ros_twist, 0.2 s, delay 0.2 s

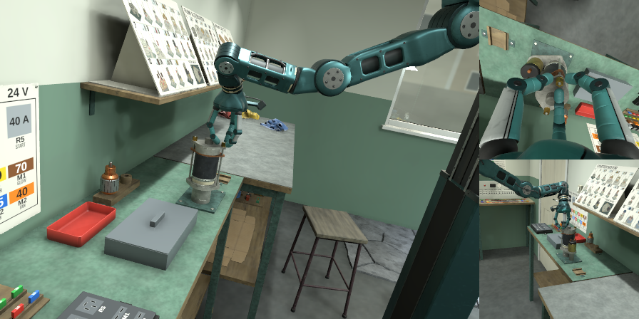R 612 55 217, 0 0 -100, 17 99 0, 24, tips 0 -20 153, 17 10 153, -18 10 152. Base. Camera 438 954 462, 12 -94 -31, -97 -19 18

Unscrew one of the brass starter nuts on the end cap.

twist: {linear: {x: -0.003, y: -0.002, z: -0.004}, angular: {x: -0.02, y: -0.02, z: -0.18}}
gripper: {position: 0.024}
thumb: {thumb_x: 0.000, thumb_y: 0.000, thumb_z: 0.000}
index: {index_x: 0.000, index_y: 0.000, index_z: 0.000}
middle: {middle_x: 0.000, middle_y: 0.000, middle_z: 0.000}
cmd_vel: {linear: {x: 0.000, y: 0.000}, angular: {z: 0.00}}
